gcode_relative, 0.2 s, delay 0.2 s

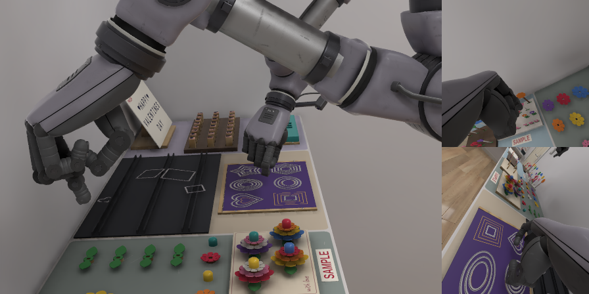R 96 -386 41, 17 -11 -98, 53 85 0, 17, tips 15 24 109, 23 69 109, 5 44 74, -11 40 66, -27 38 59. L 394 281 283, 0 0 -100, -100 0 0, 0, tips 21 -44 80, 20 -47 125, 5 -44 74, -11 -40 66, -27 -37 59. Base. Camera 315 870 500, -9 -95 -30, -99 12 -7

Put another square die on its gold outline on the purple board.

T1 G91 G1 X28.3 Y-6.7 Z0.3 A1.7 B1.6 C-12.3 S26.3
T1 M100 (thumb) 0.0 0.9 -1.5
